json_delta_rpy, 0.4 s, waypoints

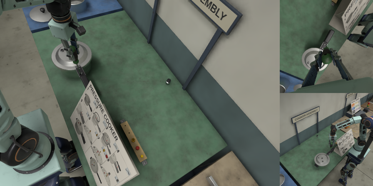R 309 307 1164, 0 0 -100, -71 -71 0, 30. Base. Camera 246 -271 1767, 32 39 -86, 86 -49 10

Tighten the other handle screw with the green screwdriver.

{"arm": {"position": {"x": -1.7, "y": 1.7, "z": -0.6}, "rotation": {"roll": -0.3, "pitch": -0.1, "yaw": -32.9}, "grip": 0.15}, "base": {"forward": -0.1, "left": 0.1, "turn_left": 0.0}}
